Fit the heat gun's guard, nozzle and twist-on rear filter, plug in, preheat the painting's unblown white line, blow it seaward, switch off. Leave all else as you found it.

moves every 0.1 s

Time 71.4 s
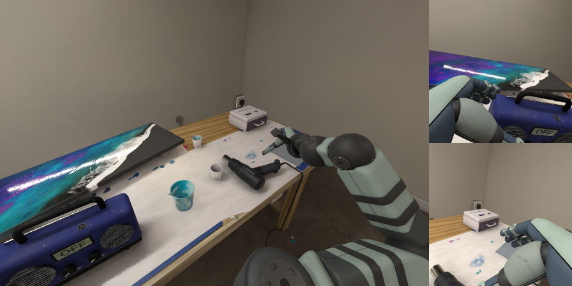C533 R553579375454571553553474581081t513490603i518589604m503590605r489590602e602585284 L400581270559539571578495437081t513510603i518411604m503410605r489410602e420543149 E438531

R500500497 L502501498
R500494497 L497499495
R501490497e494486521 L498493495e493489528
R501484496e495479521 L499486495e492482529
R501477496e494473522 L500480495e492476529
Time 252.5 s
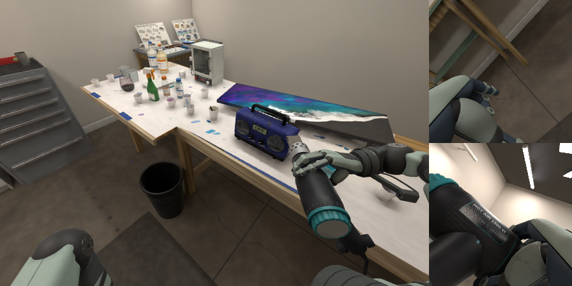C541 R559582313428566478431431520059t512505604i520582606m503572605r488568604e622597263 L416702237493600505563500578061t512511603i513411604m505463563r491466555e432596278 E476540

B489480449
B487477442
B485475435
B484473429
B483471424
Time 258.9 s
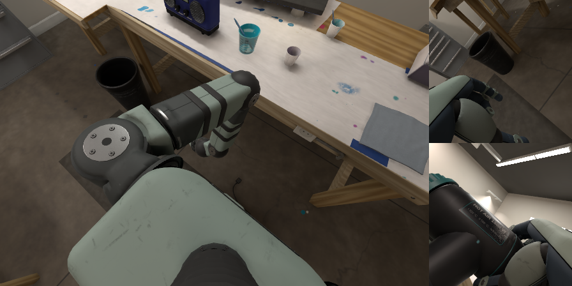C567 R602574229449566555487431571059t512505604i520582606m503572605r488568604e583591149 L483693334506600506568500426041t513497605i513425605m505463562r491466555e517588324 E539567

L519500513500525499500t500501500m501500500e506491496
L519499513500526499500t500504499m500500501e503491499
L518499511500525499500e505489498
L518499510500525499500e507488496
L518499509500525499500e504486500
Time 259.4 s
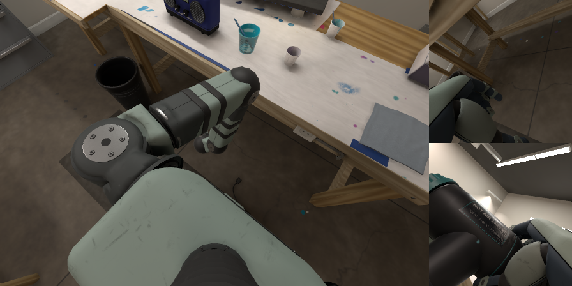C567 R602574229449566555487431571059t512505604i520582606m503572605r488568604e583591149 L494691340508600503524501403042t512498604i513424605m505463563r491466555e516586325 E539567

L518498510500526500500e503484501
L518498509500526500500
L517498507500525500500e508481496
L517498505499525499500e504480500
L517497504499525499500e504478500
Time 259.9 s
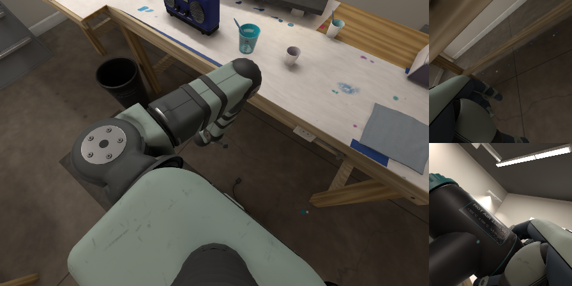C567 R602574229448566555487431571059t512505604i520582606m503572605r488568604e583590149 L505689344509600499478501402042t512498604i513424605m505463563r491466555e516581326 E539567

L516496502500525500500e507480496
L516495501500525500500e510484491
L515496500499525499500e512489489
L516495499499525499500e510491490
L516495497499526499500e506493494
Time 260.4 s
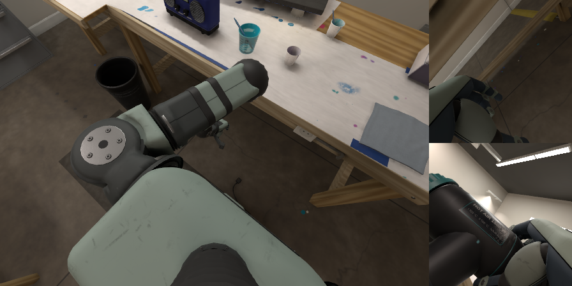C567 R602574229448566555487431571059t512505604i520582606m503572605r488568604e583591149 L514686343507600495437500422042t512498604i513424605m505463563r491466555e519579323 E539567

L516494497500526499500e502490500
L516493494500526499500e500487503
L516492492499525499500e496483506
L516492490499525499500e498480506
L516492489499526499500e498478506
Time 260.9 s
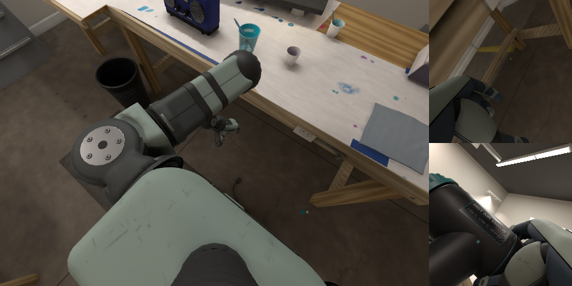C567 R602574229448566555487431571059t512505604i520582606m503572605r488568604e583590148 L523682339504600492409500458042t512498604i513424605m505463563r491466555e515577328 E539567

L516491488499526499500e500478502
L516491489500526499500
L515491487500526500500e513481489
L515491486500526500500e511480490
L515490485500525500500e510479491
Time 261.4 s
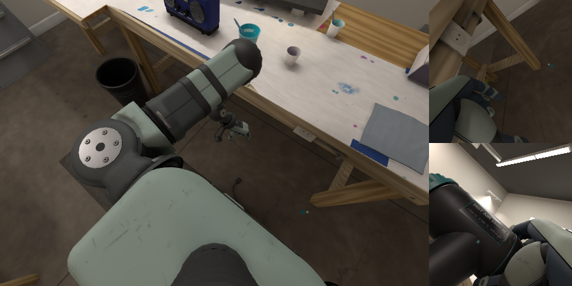C567 R602574229448566555487431571059t512505604i520582606m503572605r488568604e583590149 L532677332500600492400500504042t512498604i513424605m505463563r491466555e515572329 E539567

L516490484499525499500e508477491
L515490482499525500500e508478491
L514490482500525500500e510478488
L515489482500526500500e511477486
L515490481500525500500e509481488
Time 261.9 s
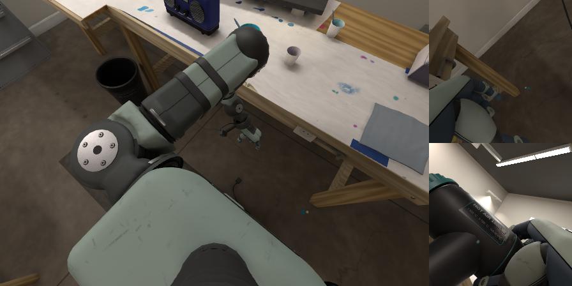C567 R602574229448566555487431571059t512505604i520582606m503572605r488568604e583590148 L540671323496600493412500548042t512498604i513424605m505463563r491466555e516565327 E539567

L515489481500525500500e508479488
L513489483500524500500e507482489
L508493489500515500500e506487491
Le506492492
L499501500499501500500
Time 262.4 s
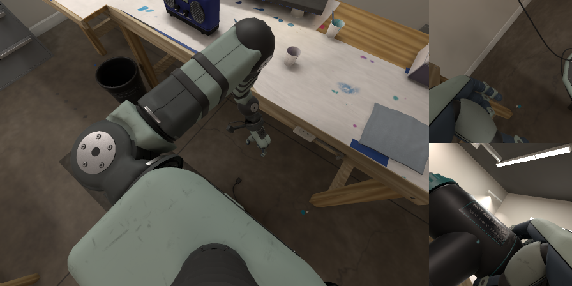C567 R602574229449566555487431571059t512505604i520582606m503572605r488568604e583591149 L545667317494600494428500570042t512498604i513424605m505463563r491466555e517560326 E539567

hold
L499501500
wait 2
L499500500
L499500500
hold
